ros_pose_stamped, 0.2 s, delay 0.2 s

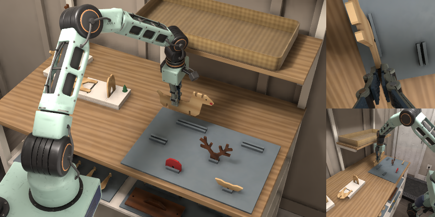R 570 -219 953, 10 -1 -99, -97 20 -10, 5. Base. Camera -719 -496 2085, 72 18 -67, 25 -97 0
pose: {position: {x: 0.5695, y: -0.2186, z: 0.9532}, orientation: {x: -0.630, y: 0.775, z: -0.035, w: 0.036}}
gripper: {position: 0.0052}
base: {forward: 0.0000, left: 0.0000, turn_left: 0.000}

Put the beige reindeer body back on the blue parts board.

pose: {position: {x: 0.5733, y: -0.2631, z: 0.9013}, orientation: {x: -0.627, y: 0.777, z: -0.044, w: 0.042}}
gripper: {position: 0.0000}
